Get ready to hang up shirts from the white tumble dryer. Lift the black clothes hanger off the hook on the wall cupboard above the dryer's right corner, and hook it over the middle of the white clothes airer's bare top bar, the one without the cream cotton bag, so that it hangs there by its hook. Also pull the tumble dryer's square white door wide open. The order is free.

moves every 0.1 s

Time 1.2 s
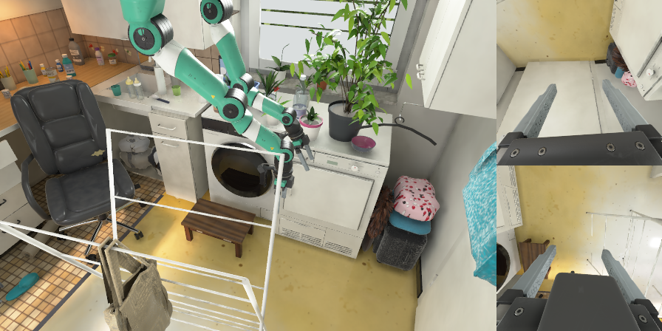C537 R527710459500600500461500408080e484606465 L567709522544588481539500592080e490626555

hold
L500500499
L500498495497500499500
L501496487494499498500
L501492478489498497500
L502487469484497496500
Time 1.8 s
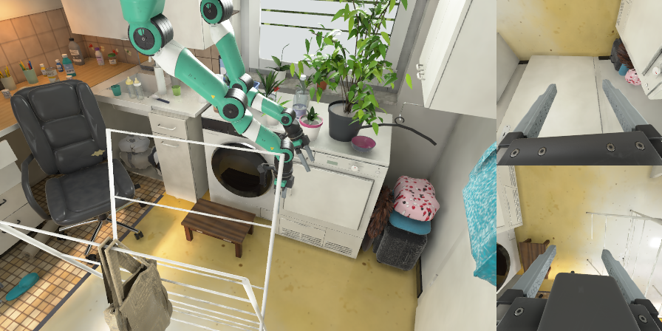C537 R527710459500600500461500408080e484606465 L568707517547585474538507592080e490627555

L502481463479496495500
L503475458475494494500
L504468455471492494500
L505460456468490494500
L506453460465487494500
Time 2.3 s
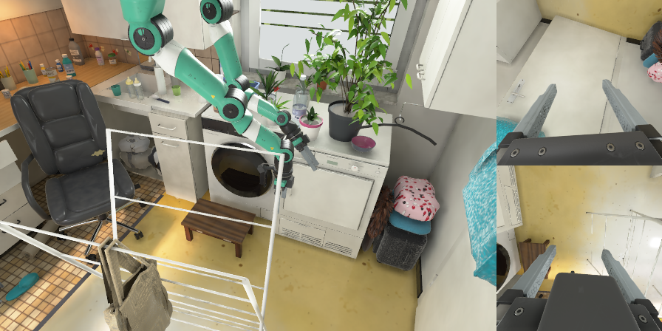C537 R527710459500600500461500408080e484606465 L569694498558564450529541586080e485628555

L507448468462484494500
L508446478460481496500
L508446491460478498500
L508450504460475501500
L506458516461472504500
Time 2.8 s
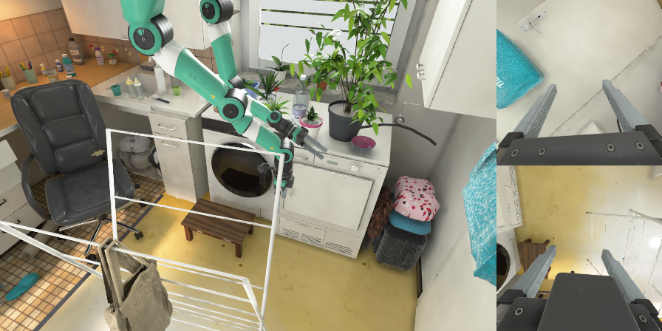C537 R527710459500600500461500408080e484606465 L573672493577530444507584554080e478629557

L504469527462470508500
L501483536465469512500
L496498542468469516500
L489513543471470520500
L482525542474471523500
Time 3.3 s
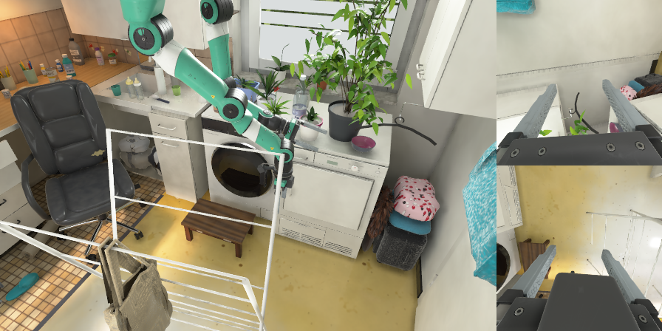C537 R527710459500600500461500408080e484606465 L572669509592527471473596502080e471631562

L475535538478473525500
L468542533481475526500
L462545526484478527500
L458544520487481527500
L456541515489485526500
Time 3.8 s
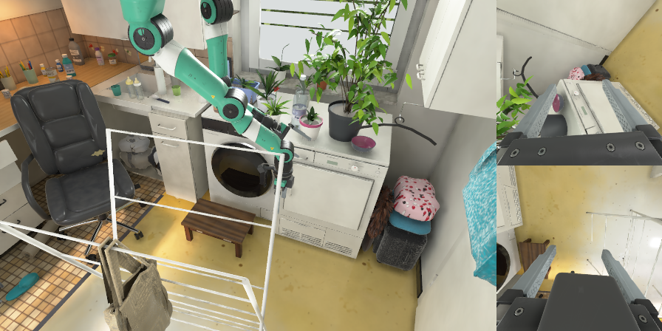C537 R527710459500600500461500408080e484606465 L556687522581558492444574463080e465631567

L456536510491488524500
L459530507493491521500
L465523503495493518500
L473517502496495514500
L481511500498497510500
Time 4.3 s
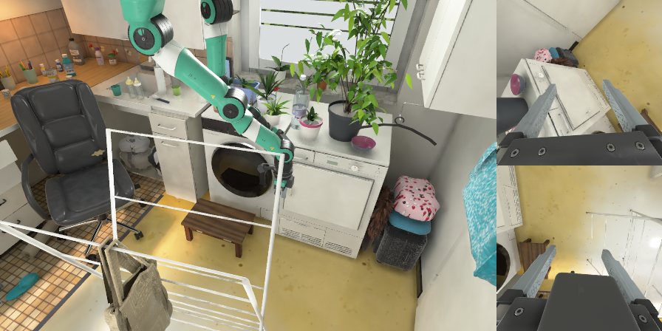C537 R527710459500600500461500408080e484606465 L540699525563578494431552449080e463630570

L490506500
hold
hold
L500500500
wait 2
B500500502
B500500506
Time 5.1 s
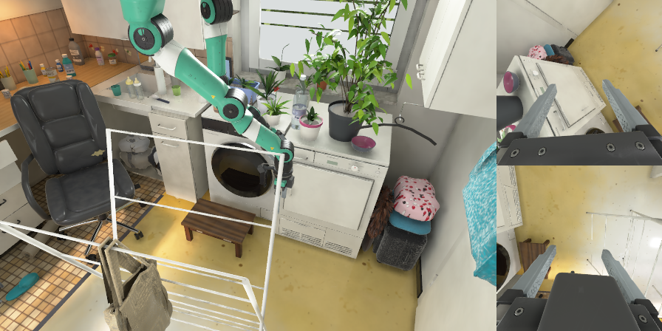C537 R527710459500600500461500408080e484606465 L538700525560580495430550449080e462630570

B500499513
B501499521
B501499529
B502499536
B502498542
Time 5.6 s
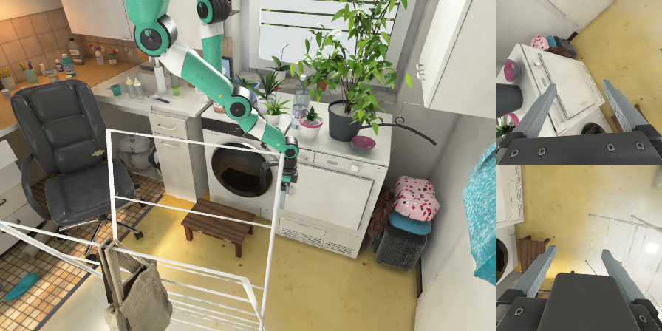C537 R533710466500600500470500405080e489606468 L537700533560580501435550442080e458630570

B502498549
B501498555
B502498561
B502497566
B503497571
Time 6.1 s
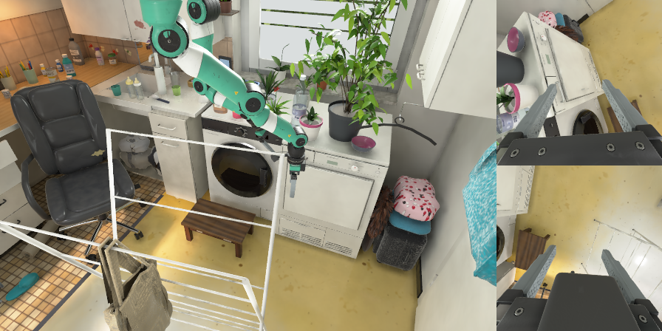C537 R542710483500600500490500400080e498606475 L533700549559580513448550430080e448630570

B503497576
B503497580
B503496583
B503496585
B503496588
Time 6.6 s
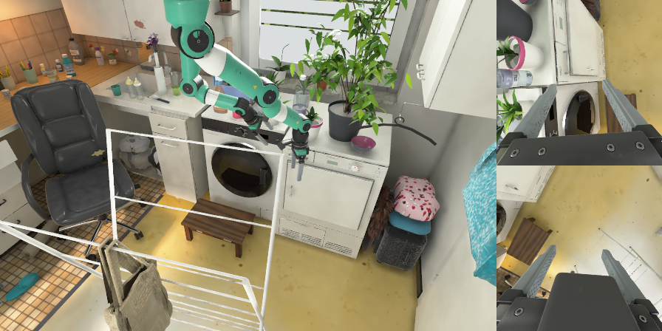C537 R549710510500600500519500402080e509606489 L522700570553580529470550418080e435630566

B503497590
B503497590
B504497590
B504496590
B503496590
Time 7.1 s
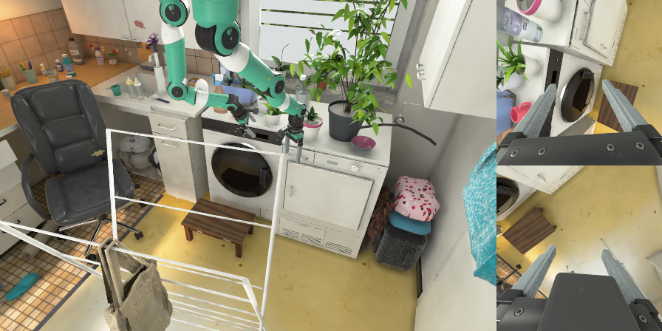C537 R548710540500600500549500413080e517606508 L503700589541580544498550413080e422630557

B503496588
B503497585
B503497582
B503497579
B503497575
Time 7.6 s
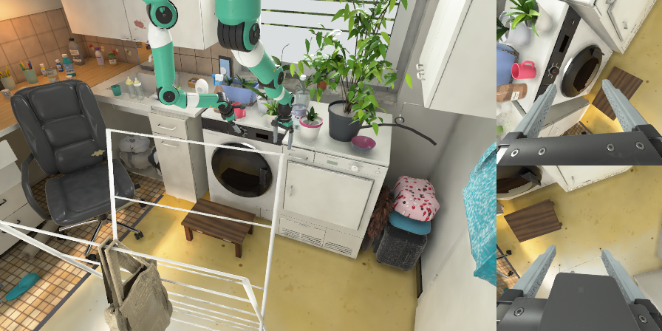C537 R538710566500600500572500431080e518606526 L481700599526580554523550416080e412630546

B503497571
B502497566
B502497560
B502498554
B502498548
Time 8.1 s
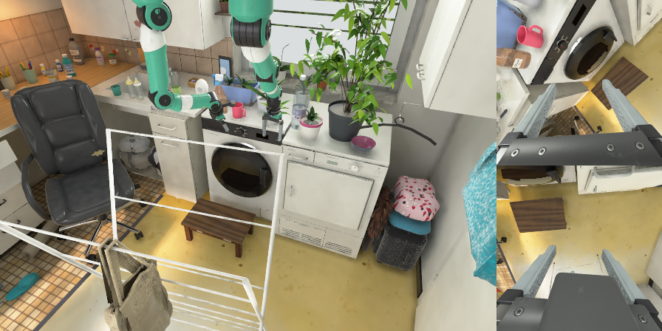C537 R527710583500600500585500448080e515606540 L463700603514580559540550423080e408630535

B501498542
B501499535
B501499528
B501499520
B500499513
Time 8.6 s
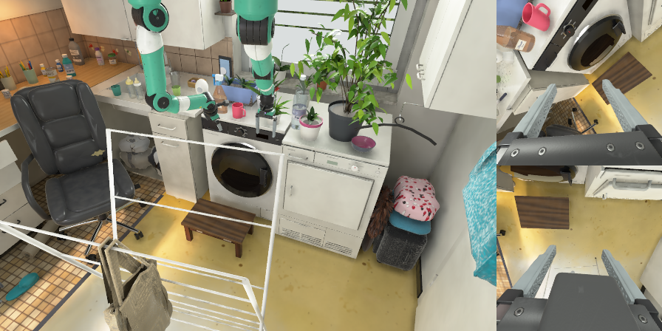C537 R520710590500600500590500457080e512606547 L455700603508580560548550428080e406630530

hold
hold
hold
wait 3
R501503500501500500500
R503507500503500500500e501509492
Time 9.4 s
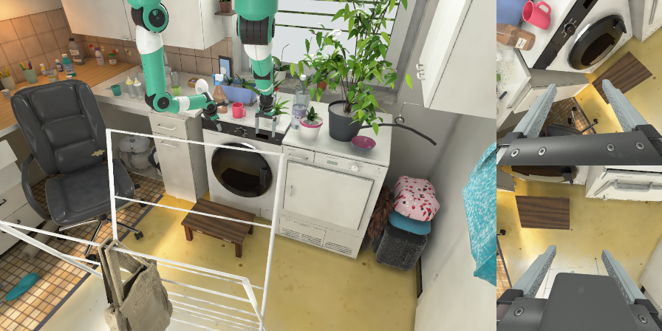C537 R520710590500600501591500458080e512606547 L454700603507580560549550428080e406630529

R506513500506500499500e501516484
R508517500509501499500e501522476
R510520498512501498500e500527468
R512520495514501498500e499530460
R514519492516501497500
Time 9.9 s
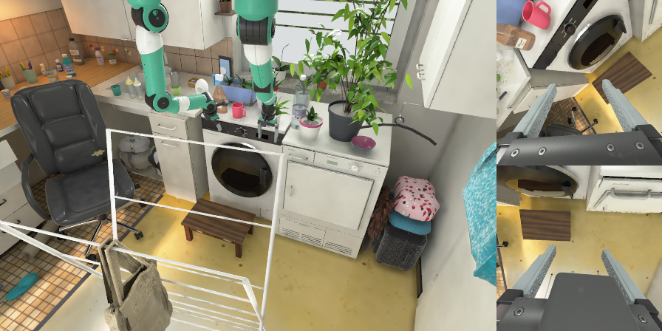C537 R524718589502599516590505457080e512615537 L454700603507580560549550428080e406630529

R515516487518501495500
R516512482519501494500
R516505477519501492500
R515497474519501491500
R513489470519500490500
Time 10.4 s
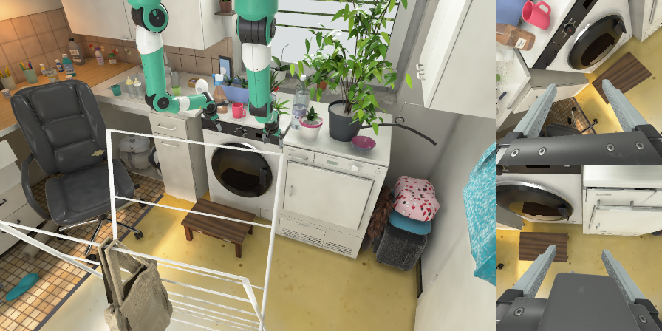C537 R530721580513590543590507458080e508628510 L454700603507580560549549428080e406630529

R511482468518500489500
R510476467517501489500
R507471469516501489500
R506468471514501490500
R504468474512501491500
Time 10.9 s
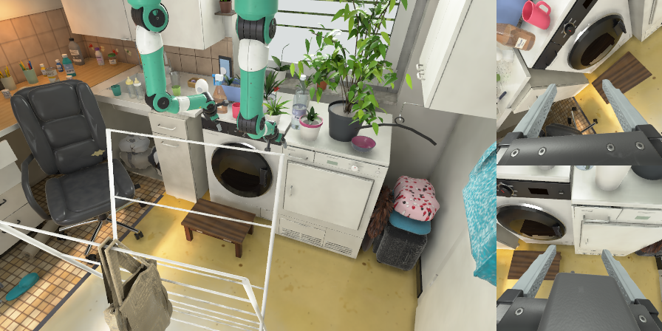C537 R534709566526574562591503458080e499630483 L454700603507580560549549428080e406630529

R503470478510501492500
R502476483508501494500
R501482489505500495500
R501490494503500497500
hold
